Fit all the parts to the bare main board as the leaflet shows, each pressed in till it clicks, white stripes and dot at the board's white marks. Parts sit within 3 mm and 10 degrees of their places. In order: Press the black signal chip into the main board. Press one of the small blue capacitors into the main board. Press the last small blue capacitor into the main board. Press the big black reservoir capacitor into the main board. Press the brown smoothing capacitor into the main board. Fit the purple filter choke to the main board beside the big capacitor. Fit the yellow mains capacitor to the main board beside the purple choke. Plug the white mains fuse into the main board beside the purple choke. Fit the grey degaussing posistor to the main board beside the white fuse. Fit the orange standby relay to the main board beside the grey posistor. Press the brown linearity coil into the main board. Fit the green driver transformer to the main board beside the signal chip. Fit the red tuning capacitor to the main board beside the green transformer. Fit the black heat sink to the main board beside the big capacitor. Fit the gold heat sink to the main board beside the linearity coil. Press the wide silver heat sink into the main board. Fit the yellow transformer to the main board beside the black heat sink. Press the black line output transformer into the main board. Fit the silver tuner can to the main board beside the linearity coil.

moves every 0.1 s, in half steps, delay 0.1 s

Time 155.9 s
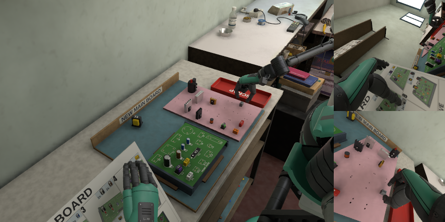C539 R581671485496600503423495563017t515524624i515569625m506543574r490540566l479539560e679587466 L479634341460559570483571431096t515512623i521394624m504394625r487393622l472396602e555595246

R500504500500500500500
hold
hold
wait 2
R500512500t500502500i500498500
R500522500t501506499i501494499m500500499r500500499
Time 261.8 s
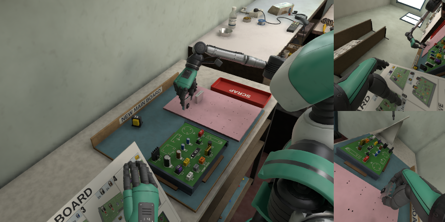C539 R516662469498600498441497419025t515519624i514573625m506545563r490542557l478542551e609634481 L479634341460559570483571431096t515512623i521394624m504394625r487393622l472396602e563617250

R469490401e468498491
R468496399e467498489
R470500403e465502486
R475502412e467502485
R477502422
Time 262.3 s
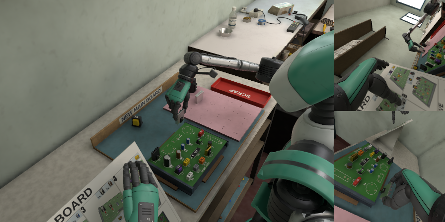C539 R508661444500600498441498419025t515519624i514573625m506545563r490542556l478542551e601634478 L479634341460559570483571431096t515512623i521394624m504394625r487393622l472396602e563617250

R480506435
R484508447
R489512466
R496516481
R499514496
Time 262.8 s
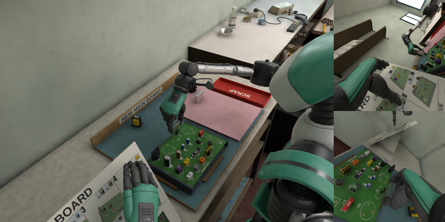C539 R504663431499600498441498419025t515519624i514573625m506545563r490542556l478542551e594635475 L479634341460559570483571431096t515512623i521394624m504394625r487393622l472396602e563617250

hold
R500500500
hold
R502500499
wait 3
R500502500499498498500
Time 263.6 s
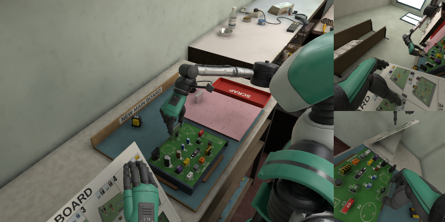C539 R504665430499600498441498419025t515519624i514573625m506545563r490542556l478542551e594636474 L479634341460559570483571431096t515512623i521394624m504394625r487393622l472396602e563617250

R500504500499496498500
R502506499499496498500
R503506500499498498500
R501504502
R500504500
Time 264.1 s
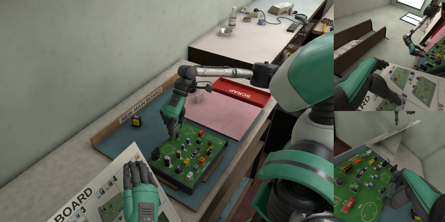C539 R504666430501600497443498418025t515519624i514573625m506545563r490542556l478542551e593636474 L479634341460559570483571431096t515512623i521394624m504394625r487393622l472396602e563617250

hold
R500504500t501530492r500501499
R500502500
hold
hold
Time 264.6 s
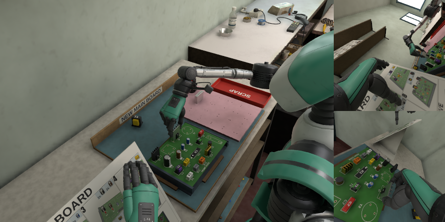C539 R504667430501600497443498418025t514519624i514573625m506545563r490543556l478542551e593637474 L479634341460559570483571431096t515512623i521394624m504394625r487393622l472396602e563617250

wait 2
R500504500t504539486i507461485
R500510500t504542485i507459483
R500514500t504543484i508458482
R502514499
R502520499
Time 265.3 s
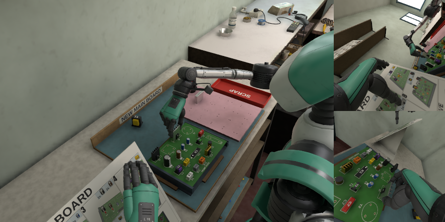C539 R504668430500600497443498418025t514519624i515573625m506545563r490543556l478542551e594637474 L479634341460559570483571431096t515512623i521394624m504394625r487393622l472396602e563617250

R500524500
R500524500
Rt506543483
hold
hold
R500512500
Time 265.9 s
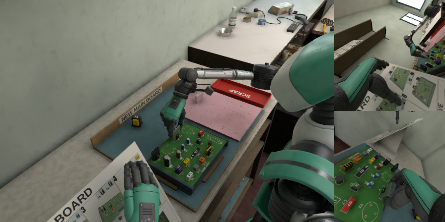C539 R504669430500600497443497418025t514519624i514573625m506545563r490543556l478542551e594638474 L480634341460559570483571431096t515512623i521394624m504394625r487393622l472396602e563617250

R500504500
R500500500
R500498500
R500496500
hold
hold
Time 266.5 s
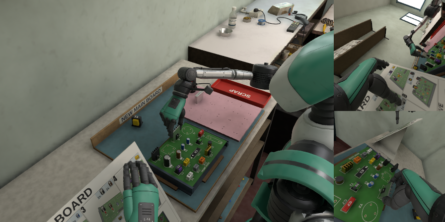C539 R504668430501600497443498418025t514519624i514573625m506545563r490543556l478542551e594638474 L479634341460559570483571431096t515512623i521394624m504394625r487393622l472396602e563617250

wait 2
R502500499t502523494i504477494
Rt500499500i500499500
R500502500i500501500
Rt500499500i499502500
Rt500499500i500502500
R502500499t500498500i500502500
R500498500t501492500i501508500m500499504r500499504l500499503
R500496500i501508500m500498507
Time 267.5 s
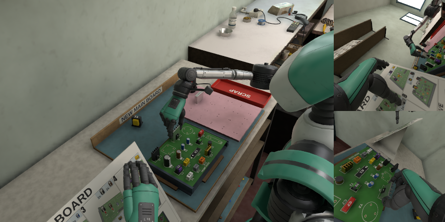C539 R504668430501600497443498418030t514516624i514577625m506545563r490543556l478542551e594638474 L479634341460559570483571431096t515512623i521394624m504394625r487393622l472396602e563617250

R500488500t501495500i501505500m500498508r500498507l501498506
R502480499t500499500m500500506r500500504l500500504
R500466500t500501500m500501504r500501503l500500503e495478504
R497458502500504500500m500501503r500500502l500500502
R482462513502516503500
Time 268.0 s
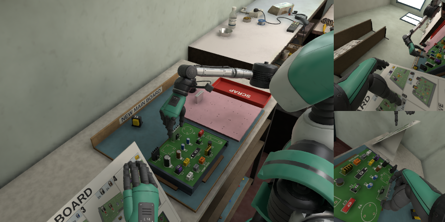C539 R504664430501600497443498418039t515509624i515583625m506543572r490542563l478540557e593636474 L479634341460559570483571431096t515512623i521394624m504394625r487393622l472396602e563617250

R468472521504530505500
R459484528506536505500r500499501l501500501
R455490530508538507500
R454496532508538507500r500499501
R454496532508538507500r500500501l500499501
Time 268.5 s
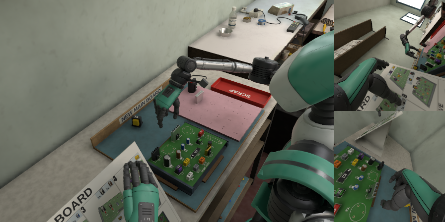C539 R496658436497600501425498434038t515510624i515583625m506544574r490541565l479540559e592631474 L479634341460559570483571431096t515512623i521394624m504394625r487393622l472396602e563617250

R453498530508538507500r500500501
R453500530508538507500
R453500530508538504500e479480488
R453500530510538503500
R453502530510538503500
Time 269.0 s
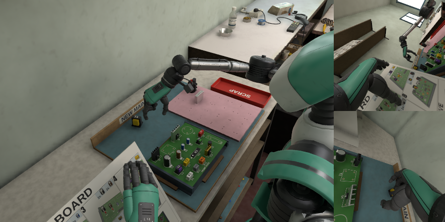C539 R484658444494599509407498463038t515510624i515583625m506544574r490540566l478539560e587628472 L479634341460559570483571431096t515512623i521394624m504394625r487393622l472396602e563618250

R453504530511538504500
R453506530510538503500
R451510528510538503500
R454518529511538502500
R456522528510538500500
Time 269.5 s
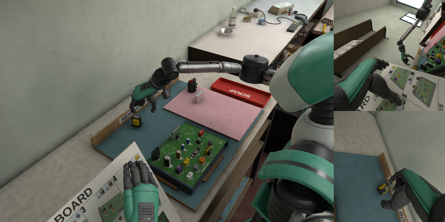C539 R471659453497598518400498496038t515510624i515583625m506544574r490540566l478539560e578624465 L479634341460559570483571431096t515512623i521394624m504394625r487393622l472396602e563617250

R464530522510536500500
R472534516510532500500
R484532509507524500500
R495524504503514500500
R500514500503506500500
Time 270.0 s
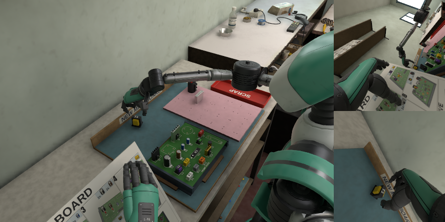C539 R463666458504597525403497525038t515510624i515583625m506544574r490540566l478539560e569624454 L479634341460559570483571431096t515512623i521394624m504394625r487393622l472396602e563617250

hold
hold
hold
hold
R503510500t500502500i500497500
R503520500498500501500t500505500i500495500
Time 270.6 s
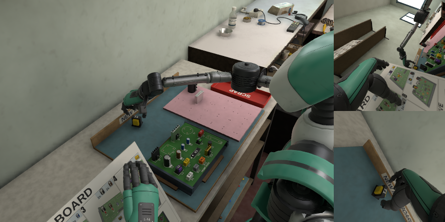C539 R463668458504596526404497528038t515510624i515583625m506544574r490540566l478539560e568625453 L479634341460559570483571431096t515512623i521394624m504394625r487393622l472396602e563618250

R503526500t501517498i501483498m500500498r500500498l501501498e504506505
R503526500t500501500i500499500m500499500r500500501l501500500
R501520502t500498500m500500501r500500501
R501516502t499493501i499508501m500500501r500500501l500500501
R500506500i500503500
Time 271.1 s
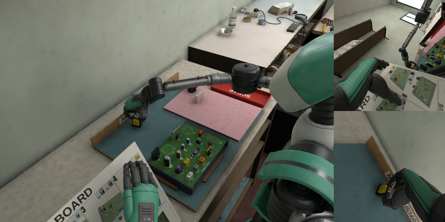C539 R464674458504597526404496528029t515516624i515577625m506543574r490540566l479539559e569627454 L479634341460559570483571431096t515512623i521394624m504394625r487393622l472396602e563618250

Rt500499500
hold
hold
Rt500505500i500495500
hold
Rt500505500
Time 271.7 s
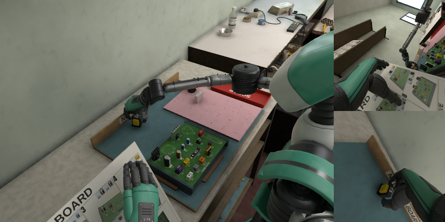C539 R463674458504597526404496528031t515515624i515578625m506544574r490540566l479539560e569627454 L479634341460559570483571431096t515512623i521394624m504394625r487393622l472396602e563618250

Rt500504500i500495500
Rt500504500
Rt500502500i500498500
Rt501511498i501489498m500500498r500500498l500500499
Rt501521495i502479495m500500497r500500497l500500497
Rt502526493i503475493m500500497l501500497
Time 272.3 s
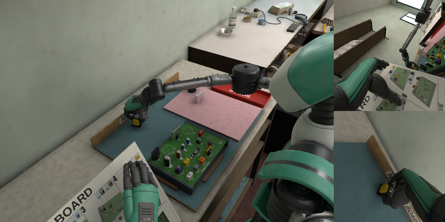C539 R463674458504597526404496528022t515521624i515572625m506544573r490540565l479539559e569627454 L479634341460559570483571431096t515512623i521394624m504394625r487393622l472396602e563618250

Rt502522494i503478494m500500497r500500497
Rt502520495i503480495m500500497r500500497l501501498
Rt501517496i502483496m500500497l501501498
Rt501514497i501486497m500500497r500500497l500500498
R500494500t501520495i502480495m500500497l500500498
R500486500t502527492i503473491m500500497r500501497l500500498
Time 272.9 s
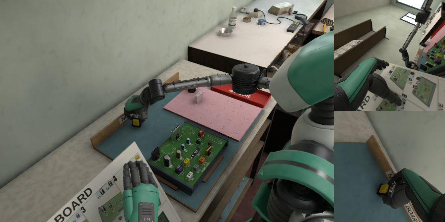C539 R463674458504597526404496528021t515522624i516571625m506544568r490540561l479540555e569627454 L479634341460559570483571431096t515512623i521394624m504394625r487393622l472396602e563618250

R502474499500494500500t502528492i504472491m500500497l500501498
R503462498500486500500t502529491r500501498l500501498
R510452490500478500500i505472491m500501498r500501498
R519446479500470500500
R526450468500464500500
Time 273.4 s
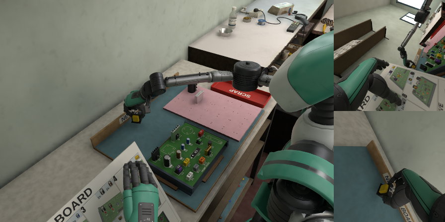C539 R464667457501597526402496519020t515523624i517571625m506544564r490541557l478541552e571625456 L479634341460559570483571431096t515512623i521394624m504394625r487393622l472396602e563618250

R533458461500462500500r499501499l500501499
R540470453499462498500e532492533
R542478449499462498500
R544484448499462498500t504528491r500501500
R544492448499462498500
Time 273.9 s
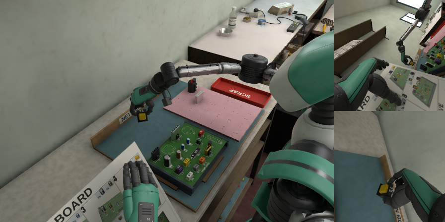C539 R472658447493596525401497486020t514523624i517571625m506545563r490542556l478542551e579623465 L479634341460559570483571431096t515512623i521394624m504394625r487393622l472396602e563617250

R544494448499462498500
R544498445499462498500
R544500445500462500500
R542500446500462500500e521506515
R544502448499462498500t505528491e517504513
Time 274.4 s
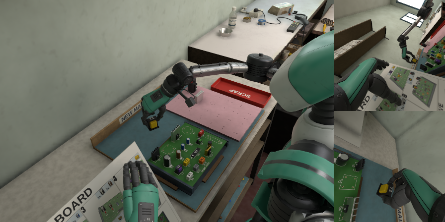C539 R483657433485596522411497454020t515523624i517571625m506545563r490543556l478542551e585626470 L479634341460559570483571431096t515512623i521394624m504394625r487393622l472396602e563617250

R544504448499462498500e514508509
R544506448499464498500e512514506
R544510448499464498500e511514504
R537520455499468498500e507516502
R523528471499474498500
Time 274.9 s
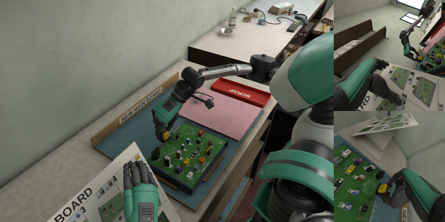C539 R493658421480596517429498430020t517523624i517571625m506545563r490543556l478542551e589628473 L479634341460559570483571431096t515512623i521394624m504394625r487393622l472396602e563617250

R512532486499484498500
R504526495
R502516499
R500506500
hold
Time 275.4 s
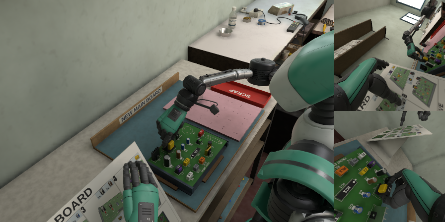C539 R497665415478597513441498419020t517523624i517571625m506545563r490543556l478542551e590632473 L479634341460559570483571431096t515512623i521394624m504394625r487393622l472396602e563617250

hold
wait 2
R501502502502500503500
R500504503504500505500
R500504503504500505500
R498504501
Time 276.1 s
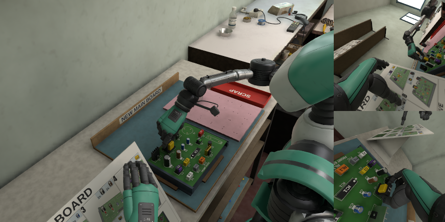C539 R497666415477596514441498419020t517523624i517571625m506545563r490543556l478542551e590632473 L479634341460559570483571431096t515512623i521394624m504394625r487393622l472396602e563617250

R500504500
hold
R500500500
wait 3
R502498499
hold
hold
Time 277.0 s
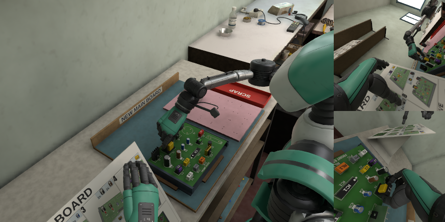C539 R497667416476596515441498419020t517523624i517571625m506545563r490543556l478542551e590633473 L479634341460559570483571431096t515512623i521394624m504394625r487393622l472396602e563617250

hold
R500504500t503534488i503466487
R502510499t503536487i503465486
R502514499i503464485
R502514499
R502520499t504536486
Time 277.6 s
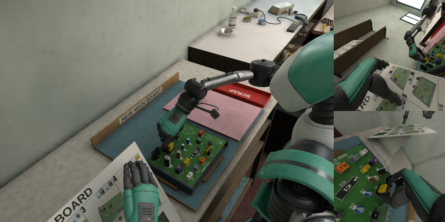C539 R497668416475596515441497419020t516523624i518571625m506545563r490543556l478542551e591633473 L479634341460559570483571431096t515512623i521394624m504394625r487393622l472396602e563617250

R500524500
hold
Rt503536487
hold
hold
R500512500
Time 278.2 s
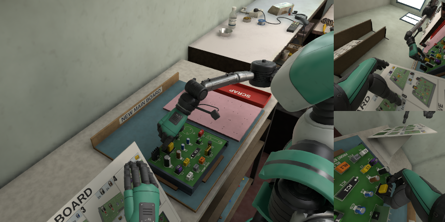C539 R497669415474595515441497419020t515523624i517571625m506545563r490543556l478542551e591634473 L480634341460559570483571431096t515512623i521394624m504394625r487393622l472396602e563617250

R500504500
R500500500
R500496500
hold
hold
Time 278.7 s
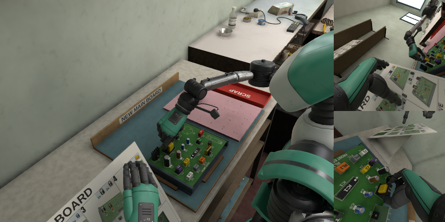C539 R497668415475596515441498419020t515523624i518571625m506545563r490543556l478542551e591634473 L479634341460559570483571431096t515512623i521394624m504394625r487393622l472396602e563617250

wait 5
R502496499
hold
hold
R502498499t501519495i500481495
Rt499500500i500499500
R502500499t500499500i500501500
Rt500499500i501501500
Rt501499500i501502500
R500498500t501498500i501502500
Rt500493500i499507500m500499504r500498503l500499503
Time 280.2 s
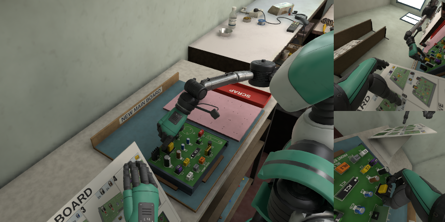C539 R497668415475596515441498419024t515520624i518573626m506545563r490543556l478542551e591633473 L479634341460559570483571431096t515512623i521394624m504394625r487393622l472396602e563617250

R500496500t500494500i498506500m500499507r500497504
R501492502t499497500i497503500m500498508r500498506l501498506
R501486502m500500506l500499503
R500478500m500500504l500500503
R502472499m500501503r500500502l500500502
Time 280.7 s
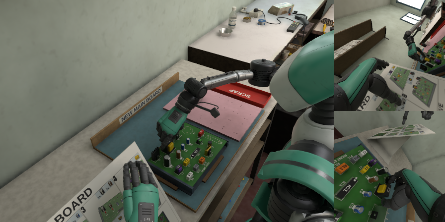C539 R497666415475596515441498419032t515514624i515579626m506543571r490540562l478540556e590633473 L479634341460559570483571431096t515512623i521394624m504394625r487393622l472396602e563617250

R502462499r500500502e497478502
R500456500r500500502e496474501
R498458501r500500502l501500501e496478501
R500468500r500500502
R500484500
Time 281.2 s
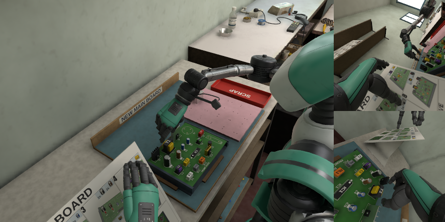C539 R497657415475596515441498419032t515515624i515578626m506544574r490540565l478540558e589628473 L479634341460559570483571431096t515512623i521394624m504394625r487393622l472396602e563617250

R500492500l500499501
hold
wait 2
Rt500498500i501504500m500500504
Rt500489501i503513501m499505523
Rt500480500i505519500m498528544
